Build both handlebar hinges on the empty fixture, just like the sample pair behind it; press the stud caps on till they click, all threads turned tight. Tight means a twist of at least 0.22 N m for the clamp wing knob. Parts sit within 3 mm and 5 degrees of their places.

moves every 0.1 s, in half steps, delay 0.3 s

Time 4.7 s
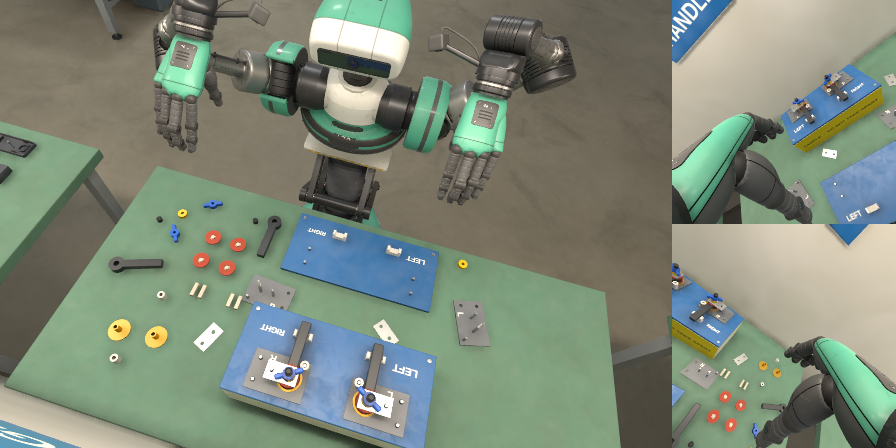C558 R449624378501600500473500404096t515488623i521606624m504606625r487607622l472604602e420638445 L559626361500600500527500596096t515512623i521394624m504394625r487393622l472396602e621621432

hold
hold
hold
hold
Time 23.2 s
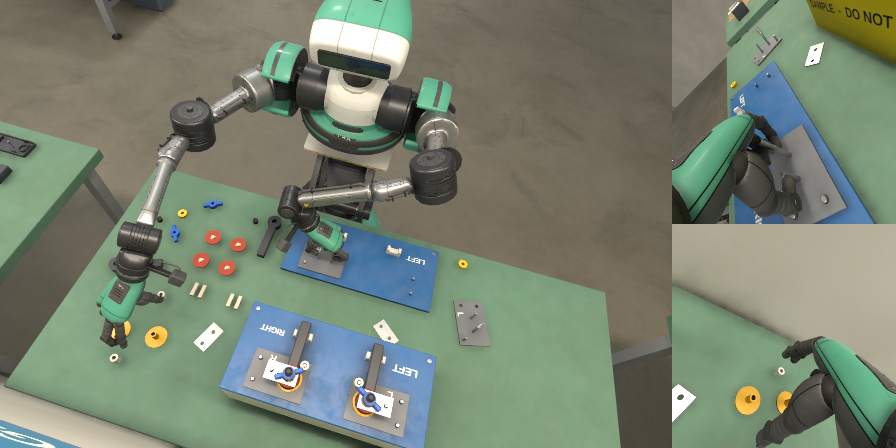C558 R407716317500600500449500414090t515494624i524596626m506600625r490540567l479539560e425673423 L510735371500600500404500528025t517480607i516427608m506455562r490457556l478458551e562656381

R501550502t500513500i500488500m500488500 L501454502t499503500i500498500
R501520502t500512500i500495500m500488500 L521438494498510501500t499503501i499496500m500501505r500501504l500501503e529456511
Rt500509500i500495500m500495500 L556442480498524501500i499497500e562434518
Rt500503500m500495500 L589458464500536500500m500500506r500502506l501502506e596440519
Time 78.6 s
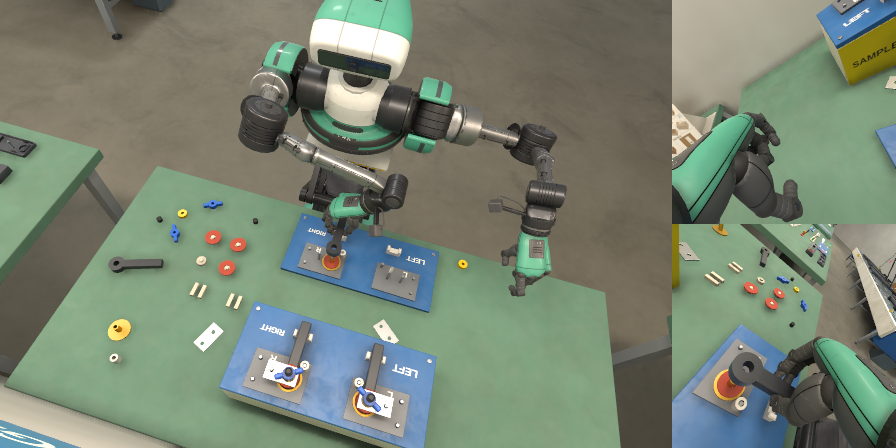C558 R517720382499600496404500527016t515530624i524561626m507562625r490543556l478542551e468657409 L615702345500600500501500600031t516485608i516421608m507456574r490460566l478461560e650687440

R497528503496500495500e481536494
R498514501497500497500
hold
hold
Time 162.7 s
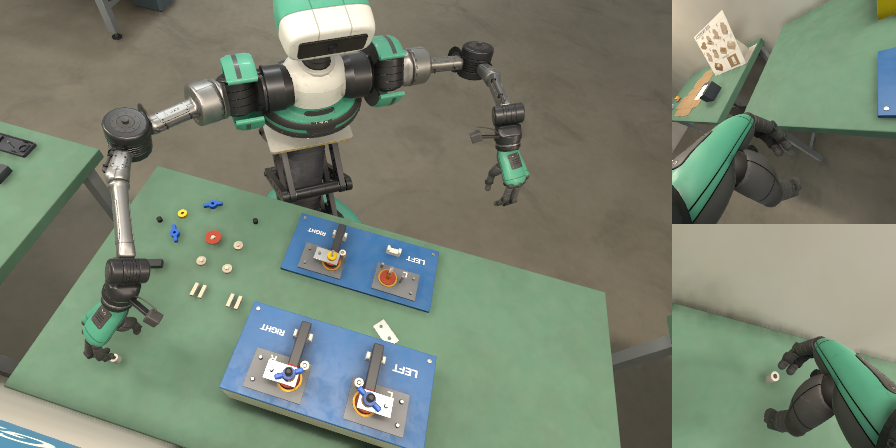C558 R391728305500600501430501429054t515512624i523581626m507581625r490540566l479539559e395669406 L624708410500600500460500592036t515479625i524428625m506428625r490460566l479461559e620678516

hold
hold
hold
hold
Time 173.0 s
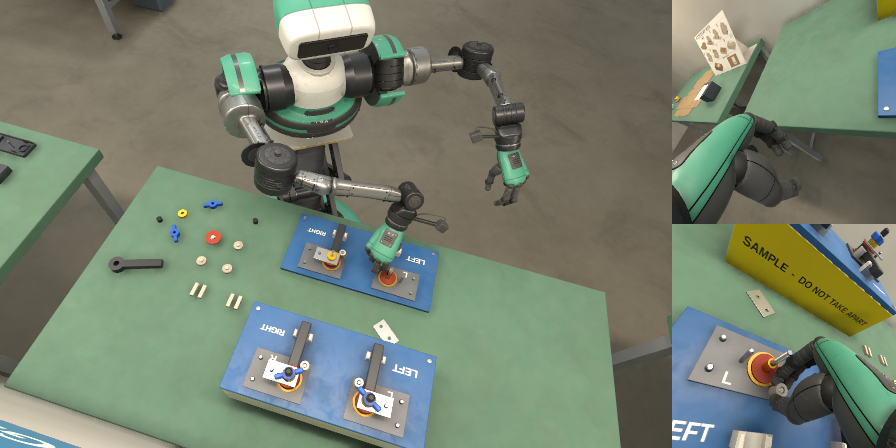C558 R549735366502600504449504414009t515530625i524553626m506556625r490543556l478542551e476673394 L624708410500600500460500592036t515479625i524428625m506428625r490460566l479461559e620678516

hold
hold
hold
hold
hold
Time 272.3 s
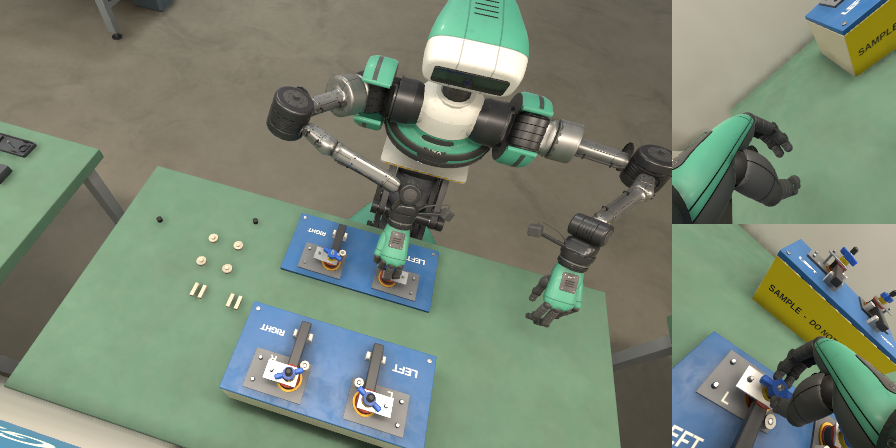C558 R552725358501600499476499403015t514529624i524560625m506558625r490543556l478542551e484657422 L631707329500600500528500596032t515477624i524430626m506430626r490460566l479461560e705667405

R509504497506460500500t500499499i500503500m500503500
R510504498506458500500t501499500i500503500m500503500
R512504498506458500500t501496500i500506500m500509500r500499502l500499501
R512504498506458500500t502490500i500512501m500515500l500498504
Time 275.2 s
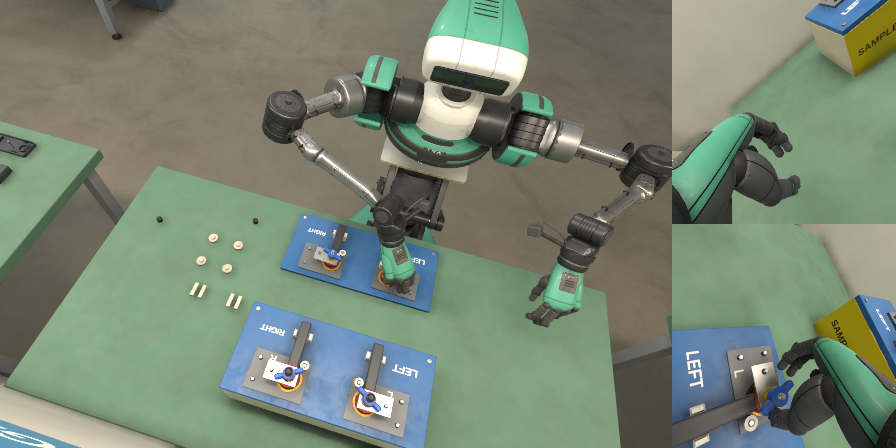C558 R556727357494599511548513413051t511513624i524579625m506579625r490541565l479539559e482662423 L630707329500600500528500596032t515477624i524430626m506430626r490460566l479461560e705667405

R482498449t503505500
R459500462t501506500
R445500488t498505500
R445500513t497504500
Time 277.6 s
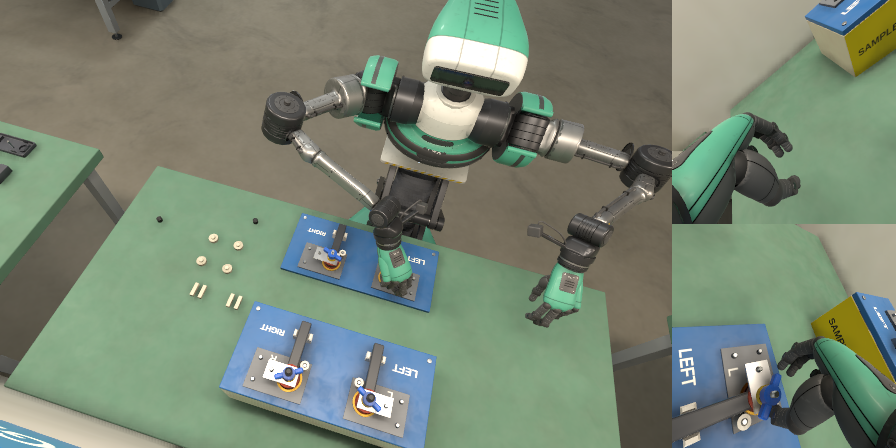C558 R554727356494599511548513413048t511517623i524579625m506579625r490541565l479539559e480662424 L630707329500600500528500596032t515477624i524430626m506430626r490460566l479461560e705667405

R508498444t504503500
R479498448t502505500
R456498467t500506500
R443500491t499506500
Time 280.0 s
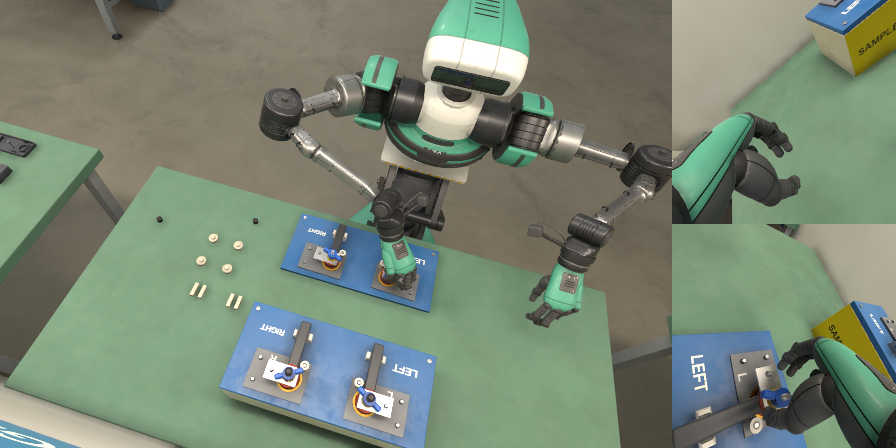C558 R553726358499600502549503413050t517514625i524579625m506579625r490541565l479539559e475664431 L631707329500600500528500596032t515477624i524430626m506430626r490460566l479461560e705667406

hold
R499500503t500503500i500497500m501498500
Rt500505500i500495500m501496500
Rt500505500m500496500
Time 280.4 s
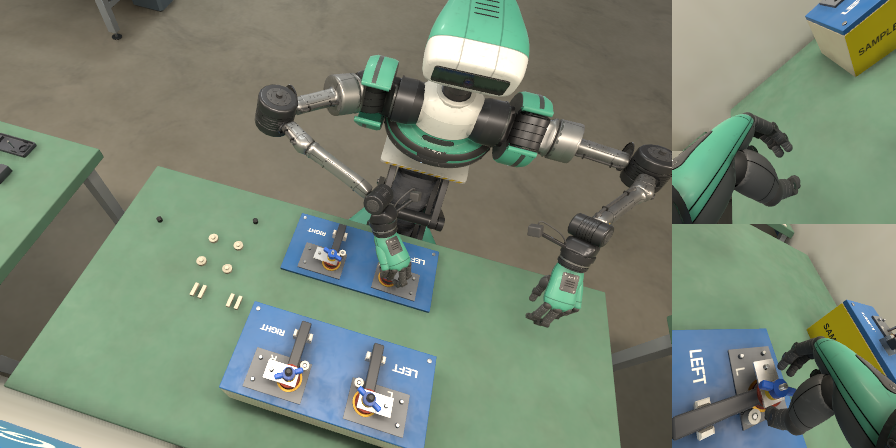C558 R552726358500600501549501413050t515515624i524579625m506579625r490541565l479539559e474664432 L631707329500600500528500596032t515477624i524430626m506430626r490460566l479461560e705667405

Rt500504500i500496500m500496500
Rt500504500i500496500m500496500
Rt500504500i500496500m500496500
Rt500504500i500496500m500496500
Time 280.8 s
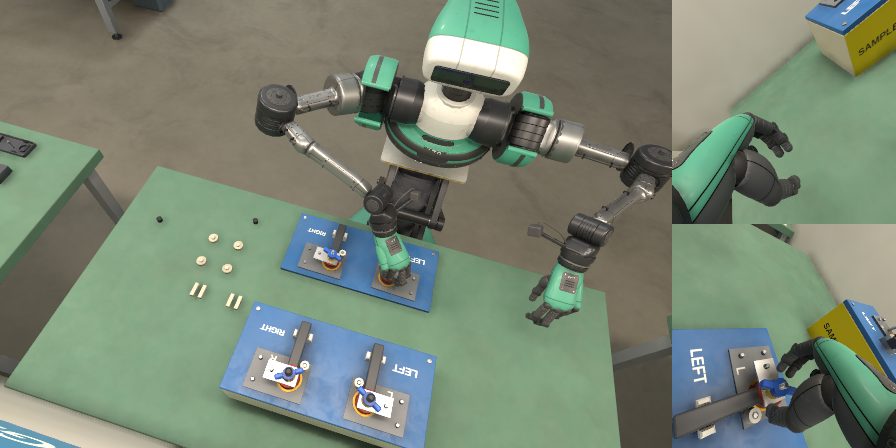C558 R552726359500600501549501413041t515519625i524575625m506575625r490541565l479539559e474664432 L631707329500600500528500596032t515477624i524430626m506430626r490460566l479461560e705667405

Rt500504500i500496500m500496500
R500500500500502500500t500504500i500496500m500496500
R500500500500520500500t499505500i500496500m500496500
R501500502500546500500t499505500i500496500m500496500
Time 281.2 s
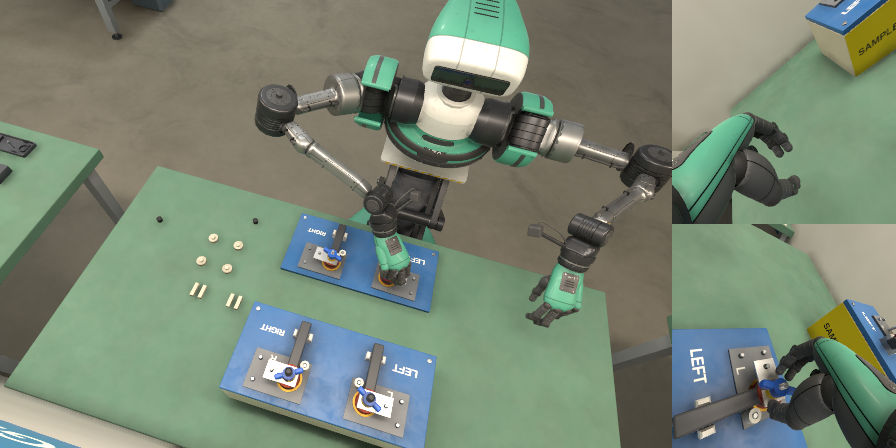C558 R552726359500600501549501413031t515524625i524570625m506570625r490541565l479539559e474664432 L631707329500600500528500596032t515477624i524430626m506430626r490460566l479461560e705667405

R501498502500562500500t500505500i500496500m500496500
R503498501498566501500t500505500i500496500m500496500
R500500500498566501500t500502499i499500500m500498499e532484465
R500500500500568500500t502514495i499495498m499493497r500500499l500500499
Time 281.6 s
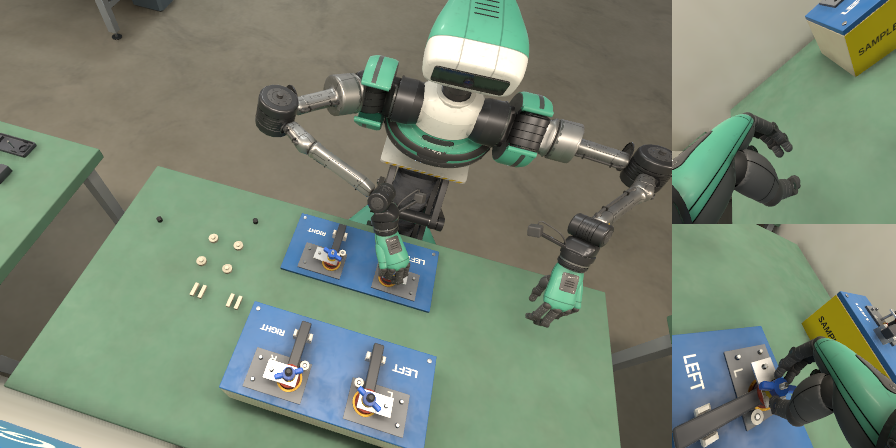C558 R552726359500600501529501404021t515529625i524565625m506566625r490541565l479539559e476663430 L631707329500600500528500596032t515477624i524430626m506430626r490460566l479461560e705667405

R500500500500568500500t504525491i498490497m499488495r500500497l500500497
R500498500501568502500t504522492i499491497l501500497
R499498498501566502500t503521493r500500497
R499498498500566500500r500500497l501501498
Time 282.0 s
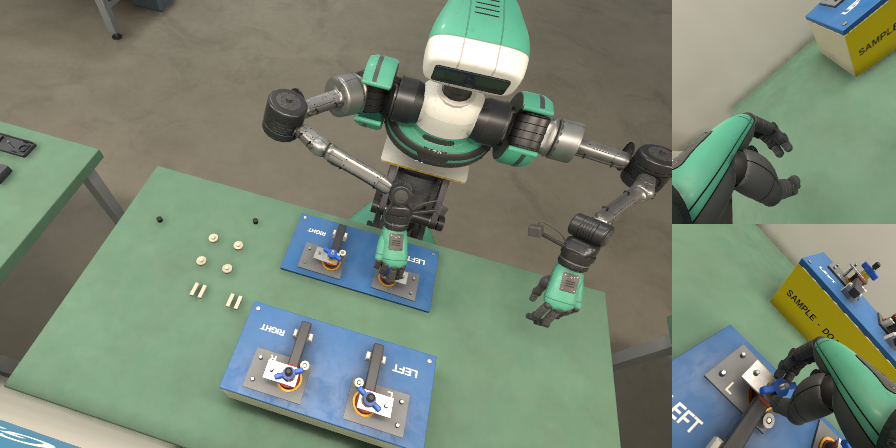C558 R552727359501600501481501402018t514531624i524563625m507565625r490541565l479539559e483660422 L631707329500600500528500596032t515477624i524430626m506430626r490460566l479461560e705667406

R500498500500568500500t503523491i498491497m499488495l501500498
R500498500500568500500t504527489i498489496m499487494r500500497l500500498
R500498500501566502500t505529488i498488496m499485494l500500498e554492468
R500498500501566502500r500501497l500500498e561470474
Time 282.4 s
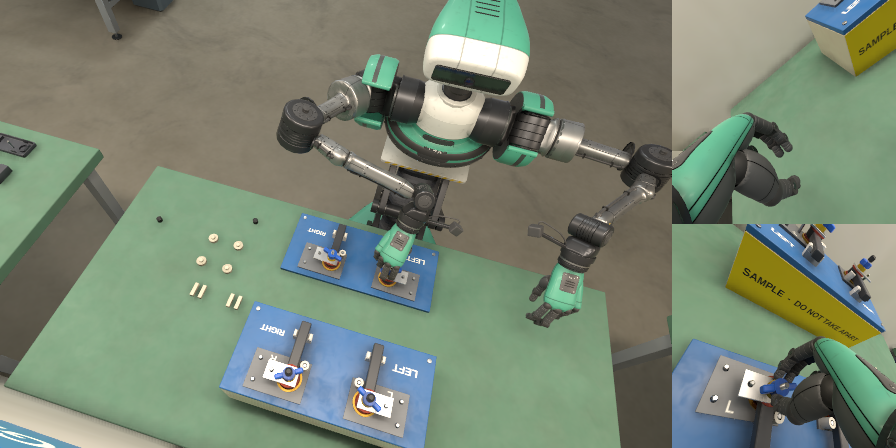C558 R552727359501600501438501422017t514532624i524562625m507565625r490541561l479540555e493660413 L631707329500600500528500596032t515477624i524430626m506430626r490460566l479461560e705667406

R498498501501568502500t506529488l500501498e559462481
R498498501500568500500m499485493r500501498
R498498501500566500500e541500483
R498498501500566500500e542492487
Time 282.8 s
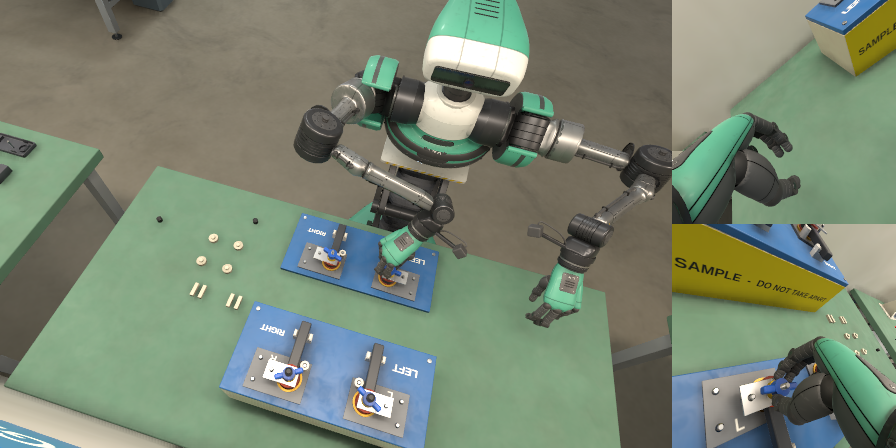C558 R553727359500600501409501459016t513532624i524562625m507565625r490541558l479540553e505656407 L631708329500600500527500596032t515477624i524430626m506430626r490460566l479461560e705667405

R498498501500568500500t510529487m498483492r500501499l500501499e547480489
R499498503500568500500
R499498503500554500500t513530487m497482492r500501499e526504491
R499498503500538500500
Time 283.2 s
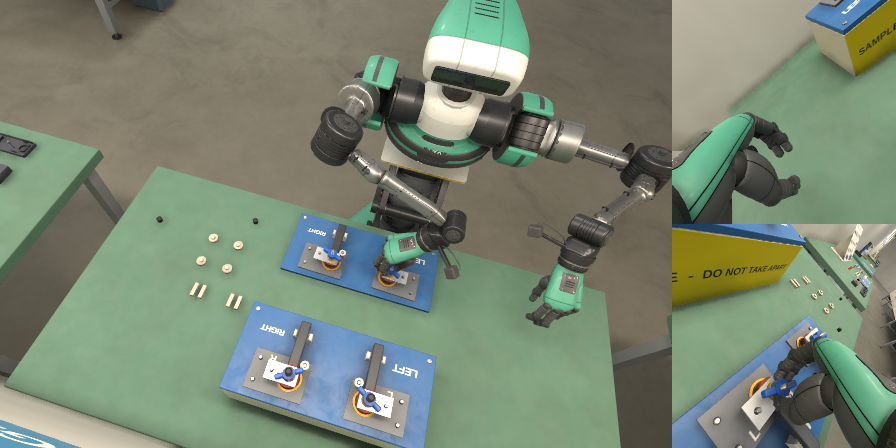C558 R553727358500600501400500506016t510532624i524560624m508566625r490542557l478541552e514654404 L631707329500600500528500596032t515477624i524430626m506430626r490460566l479461560e705667406

R499498503500526500500
R501498504500524500500t515530488i498491497
R501498504500524500500
R501498504499524498500t517531487m497481491
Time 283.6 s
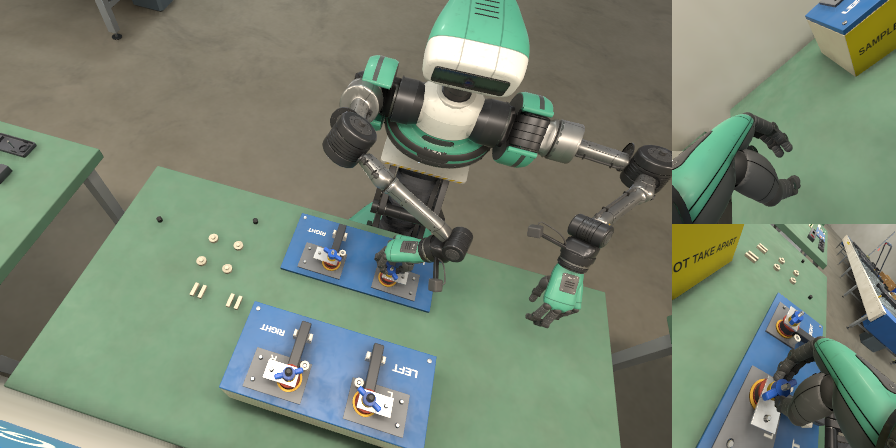C558 R552727358500600501408499540016t509532623i524560624m508566626r490543556l478541551e518655403 L631708329500600500528500596032t515477624i524430626m506430626r490460566l479461560e705667405

R501498502500498500500
hold
hold
Rt517531486
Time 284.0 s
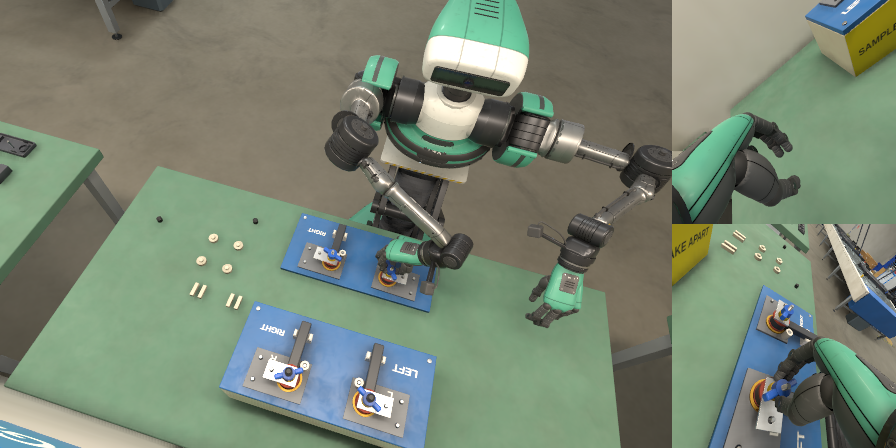C558 R552727358500600501415499553016t509532624i523560624m508567626r490543556l478541551e519657402 L631708329500600500528500596032t515477624i524430626m506430626r490460566l479461560e705667405

hold
Rt517529487m498483492
R500498500500490500500t517526489i499493497m498485493
R499498498500478500500t516524491i499494497m498486494
R497498499500470500500t515522493i499494498
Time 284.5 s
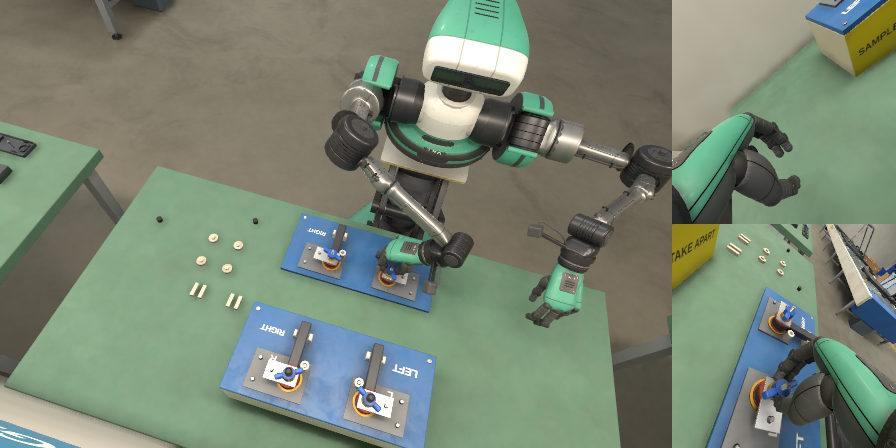C558 R552727358499600501412499547017t510532624i523560625m507566625r490543556l478541551e519656402 L631707329500600500528500596032t515477624i524430626m506430626r490460566l479461560e705667405

R497498497500468500500t514520493m499487495
R496498495500466500500t512519493i499494498
R495498493498468501500m500489496
R495498493498478501500t509518494
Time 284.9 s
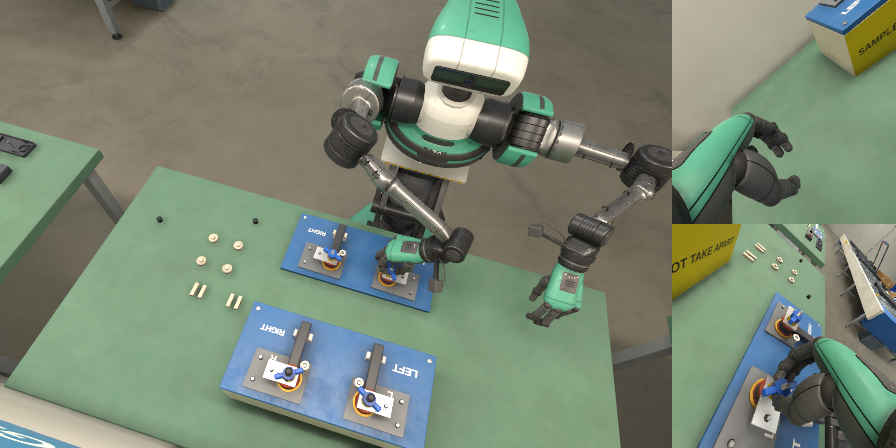C558 R553727358499600501405499531017t514532624i523562625m506565625r490543556l478541551e517655403 L631707329500600500528500596032t515477624i524430626m506430626r490460566l479461560e705667406

Rm500491496
Rt508517494
hold
Rt506515496i499495499m500494498
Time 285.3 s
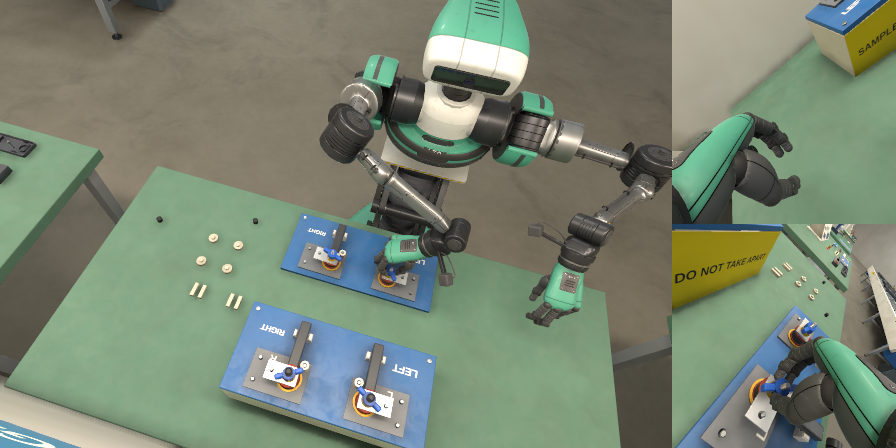C558 R552727358499600500401499511016t516532624i523562625m506563625r490543556l478541551e515653404 L631707330500600500528500596032t515477624i524430626m506430626r490460566l479461560e705667406

Rt503506499i500498500m500497499
R496496495t500499500i500501500m500501500
hold
R499494496t501499500i500503500m500502500
R499492498t501499500i500503500m500502500
R501490502t501496499i500505500m500505500
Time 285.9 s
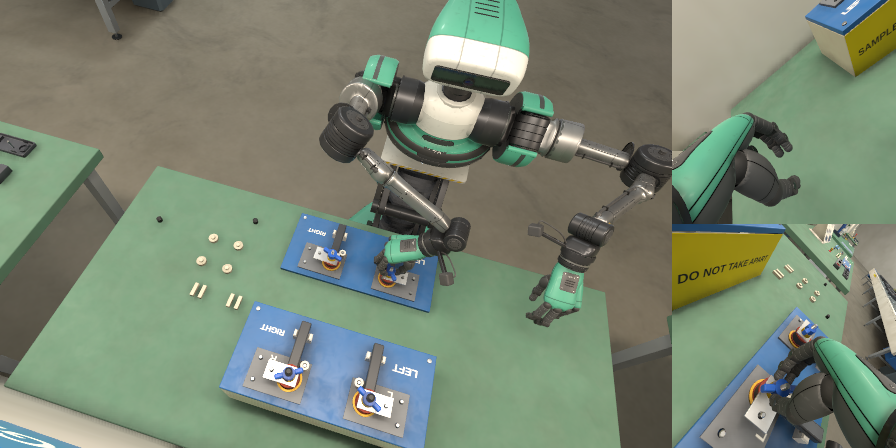C558 R552726358499600500401499512019t515529625i523562625m506564625r490543556l478541551e515653404 L631707329500600500528500596032t515477624i524430626m506430626r490460566l479461560e705667405

R501484502t500492499i500508500m500508500r500497503l500499501
R501476502t499493500i500507501r500498506l501498505
R500478500r500499505l501499504
Rr500500503l500499503
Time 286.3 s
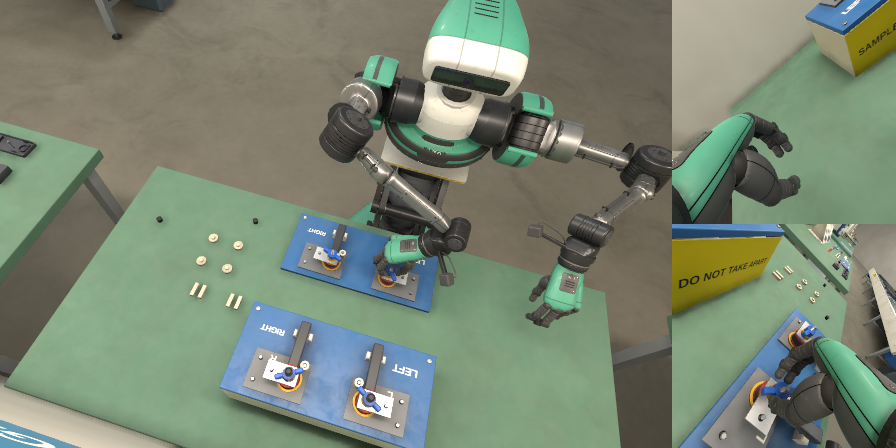C558 R552725357499600500401499512026t516526624i523567625m506568625r490542556l478541551e515652405 L631707329500600500528500596032t515477624i524430626m506430626r490460566l479461560e705667405

Ri500501500r500500502l500500502
Rr500500502
Rr500500502l500500502
Rr500500502
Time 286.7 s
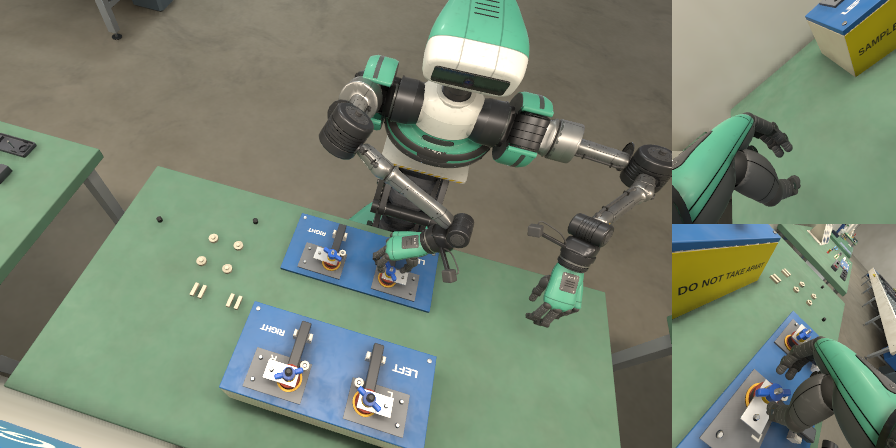C558 R552721357499600500401499512038t515520624i523573626m506573625r490540562l478539556e515651405 L631707329500600500528500596032t515477624i524430626m506430626r490460566l479461560e705667405

Ri500501500
Rt499494501i499508501m500493497
Rt499483502i496518502m499479483r500500501l501500501
Rt500476500i495526499m500471463
Rt501476498i495522497m501482462r500500501l501500501
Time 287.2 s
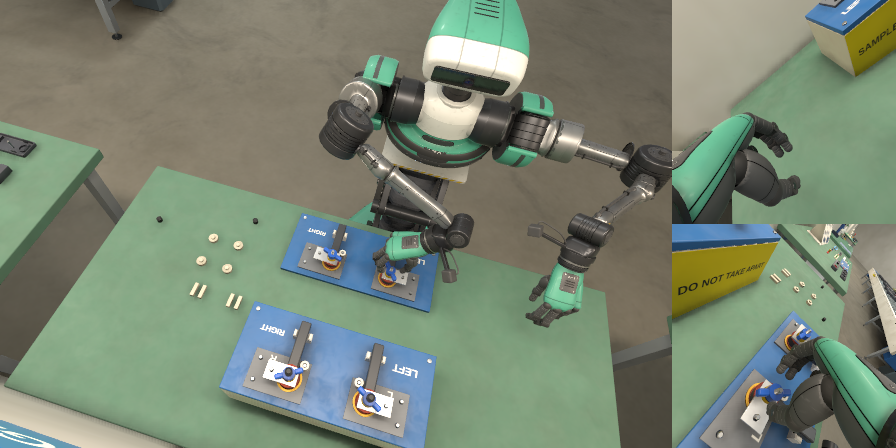C558 R552721357499600500401499512040t515519625i523576626m506571624r490540564l478539558e515651405 L631707329500600500528500596032t515477624i524430626m506430626r490460566l479461560e705667405

Rt500484497i495513497m501494471l500500501
Rt500492498
Rm500499494
hold
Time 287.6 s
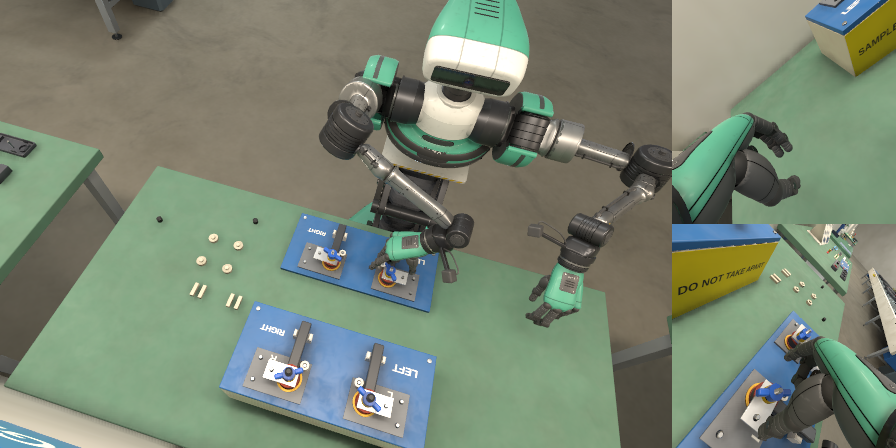C558 R552721357499600500401499512069t515490624i517605624m506544581r490540566l479539559e515651405 L631707329500600500528500596032t515477624i524430626m506430626r490460566l479461560e705667405

R496490501500498500500t500505501i500496501
R489468506500496500500t500511501i500490501
R469452515500494500500t500512501i500489500
R434454530500492500500t500512500i500492499e443448548
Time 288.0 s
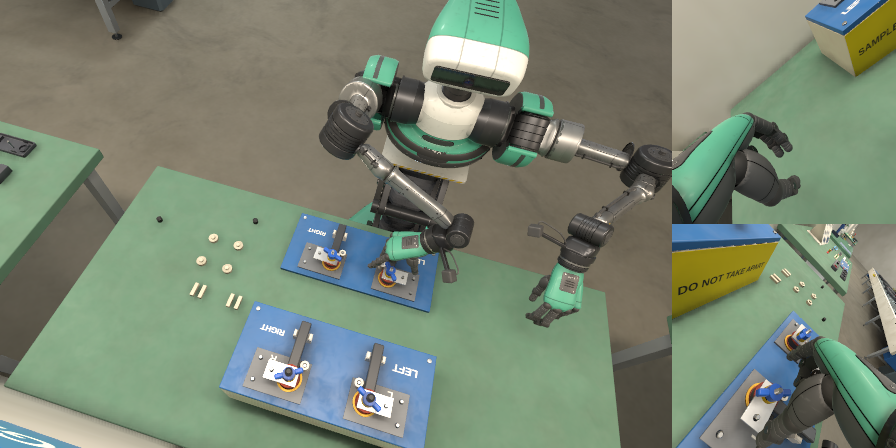C558 R552721357499600500401499512068t515489623i515602625m506544575r490540566l479539559e515651405 L631707329500600500528500596032t515477624i524430626m506430626r490460566l479461560e705667405

R403472543500490500500t500512500i500491499e432428571
R386494554502488499500t500512500i500488500e417446581
R381510558502488499500t500512500i500487500e406478581
R380522556502488499500t500501500i500498500e399510581
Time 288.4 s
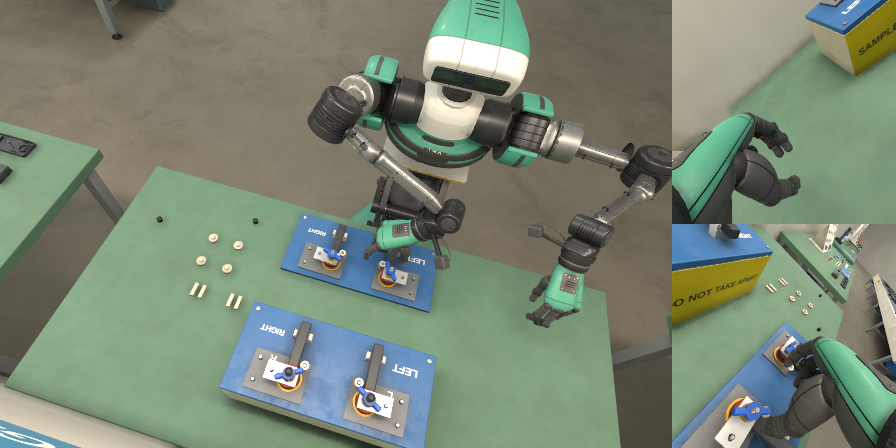C558 R540713363499600499400499506045t515505624i515588625m506543575r490540566l479539559e505641415 L631708329500600500528500596032t515477624i524430626m506430626r490460566l479461560e705667405

R381522553501488502500t500505500i500495500m500500498l500500499e400524587
R382524555501488502500t500501500m500500499l501500500
R382520555501488502500t500503500
R382522555502488499500i500499500m500500501l500500501e416570615
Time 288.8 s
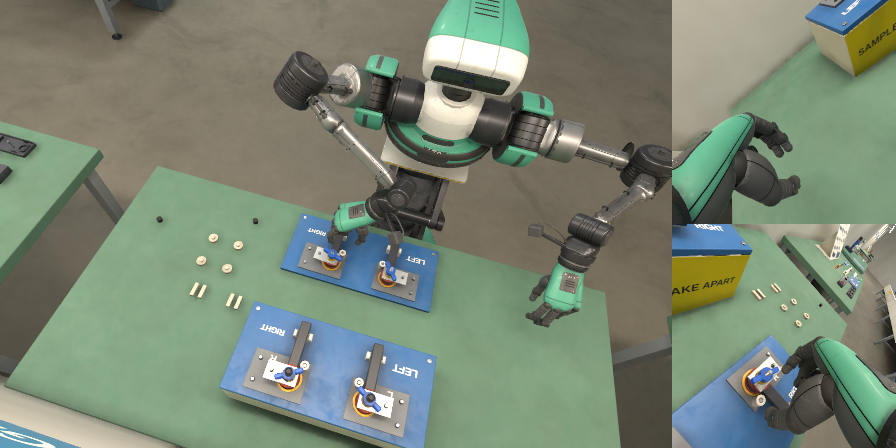C558 R515716375500600500400500496032t515514625i515578625m506544574r490540566l479539559e484640433 L631708329500600500528500596032t515477624i524430626m506430626r490460566l479461560e705668405

R381522553500488500500t501508499i501493499m500500499r500500499l500500499e423602623
R381524553501488502500t500503500i500499500m500500501r500500501l500499500e439622631
R379526554501488502500t500505499i500495499m500501500r499500500l500500499e461624635
R379528554501490502500t499499500i499503500m500500501r500500501l500500501
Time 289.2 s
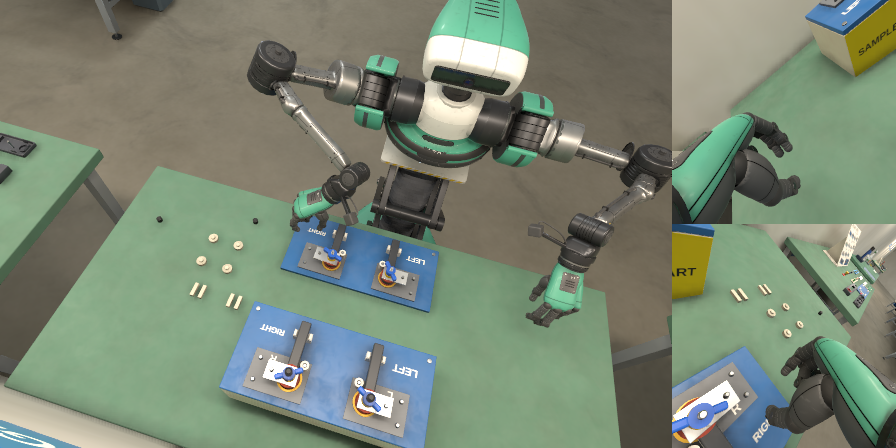C558 R491721387501600500401501487025t515518624i515573625m506543574r490540565l479539559e466655458 L631707329500600500528500596032t515477624i524430626m506430626r490460566l479461560e705667406

R387532553499490504500
R407540544499490504500
R434542530501494502500e514534557
R466534512501498502500t500499500
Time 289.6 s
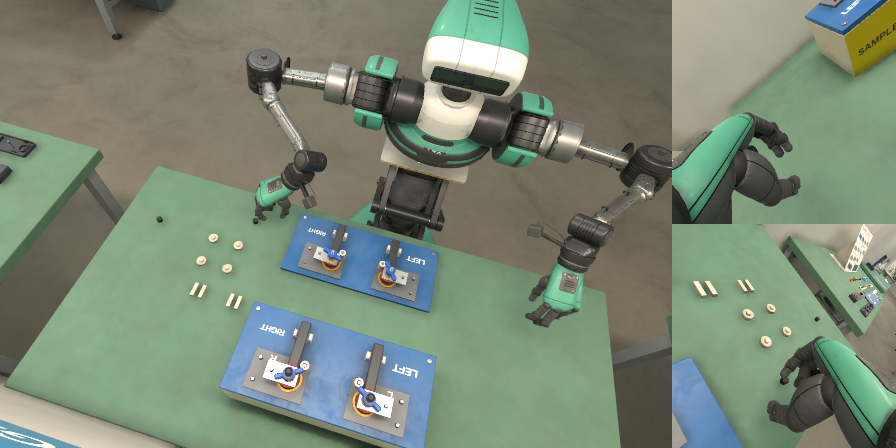C558 R467727398501600500402501478023t515521624i515573625m506543574r490540566l479539560e463678485 L631707329500600500528500596032t515477624i524430626m506430626r490460566l479461560e705667406

R489522504
hold
R500502500500500500500
hold
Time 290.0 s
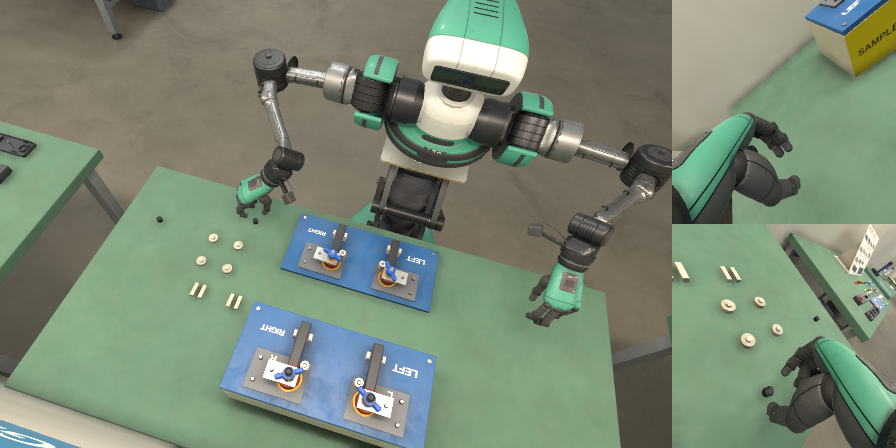C558 R458734402500600500403500475024t515520624i515574625m506543574r490540566l479539560e465682492 L631707329500600500528500596032t515477624i524430626m506430626r490460566l479461560e705667406

hold
R500514500t500504500i500497500
R500528500t500505500
R500534500i500496500
R500530500t500504500
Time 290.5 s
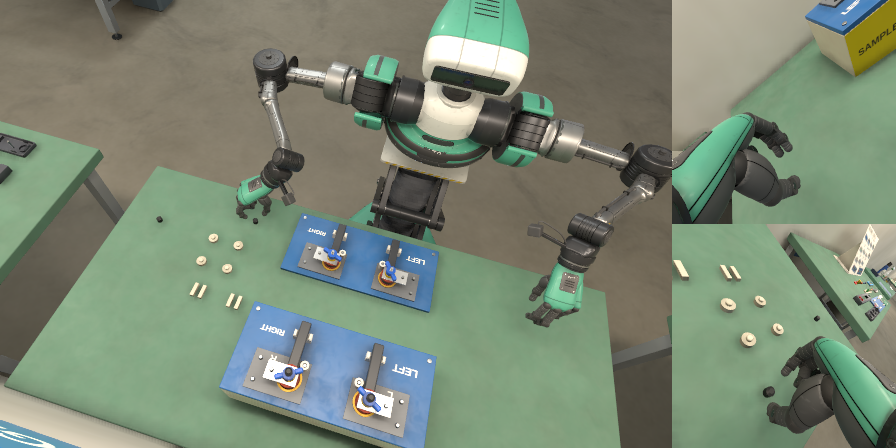C558 R458735402500600500403500475024t515519624i515574625m506543574r490540566l479539560e465682492 L631707329500600500528500596032t515477624i524430626m506430626r490460566l479461560e705667405

R500518500i500497500
Rt500503500i500497500
Rt500503500i500497500
Rt500503500i500497500
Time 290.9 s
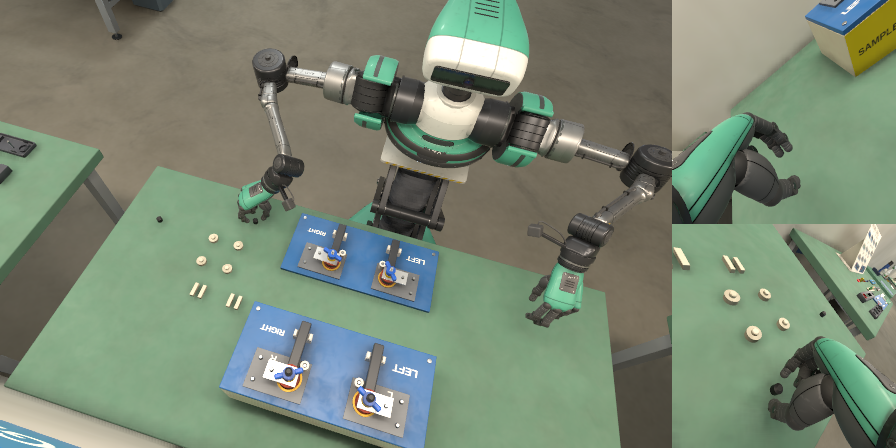C558 R458741402500600501403500475017t515525624i515570625m506543574r490540566l479539560e465682492 L631707329500600500528500596032t515477624i524430626m506430626r490460566l479461560e705667405

Rt500503500i500497500
Rt500503500i500497500
Rt500503500i500497500
Rt500503500i500496500
Rt500503500
Rt500503500i500496500
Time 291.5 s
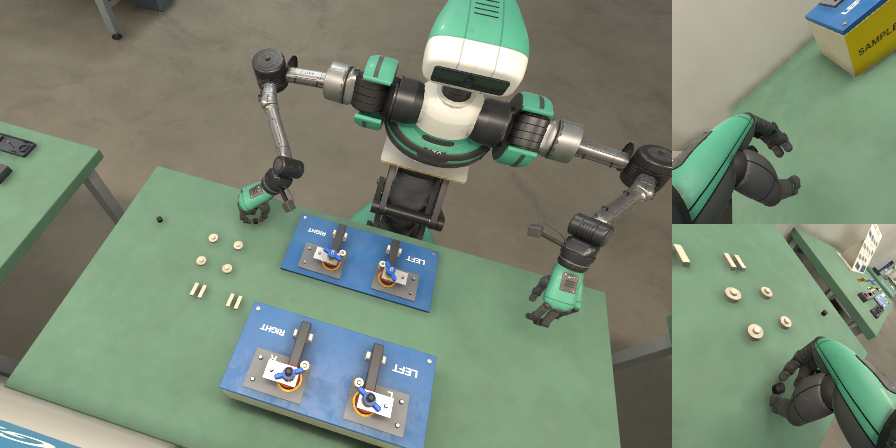C558 R458741402500600500403500475008t515531624i516565625m506543574r490540566l479539560e465682492 L631707329500600500528500596032t515477624i524430626m506430626r490460566l479461560e705667405

Rt500503500i500496500
Rt500501500i500498500
Rt500503499i500497499m500500499r500500499l500500499
Rt500507497i501493497m500500497r500500497l500500498
Rt501511496i502490496l501500497
